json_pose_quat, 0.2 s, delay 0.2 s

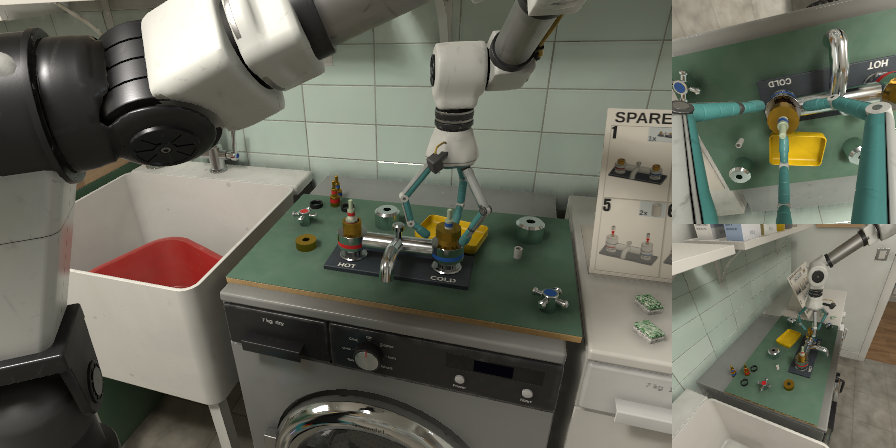R 209 -620 937, 0 0 -100, 97 24 0, 61, tips 0 -37 186, 32 19 186, -32 18 186. Base. Camera -461 -253 1383, 85 -21 -48, -27 -96 -6
{"arm": {"position": [0.209, -0.620, 0.937], "rotation": [0.002, -0.616, -0.788, 0.000], "gripper": 0.061, "thumb": [0.000, -0.037, 0.186], "index": [0.032, 0.019, 0.186], "middle": [-0.032, 0.018, 0.186]}, "base": [0.000, 0.000, 0.000]}

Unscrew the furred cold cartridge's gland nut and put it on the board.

{"arm": {"position": [0.210, -0.619, 0.923], "gripper": 0.054, "thumb": [0.000, -0.032, 0.173], "index": [0.028, 0.016, 0.173], "middle": [-0.028, 0.016, 0.173]}}
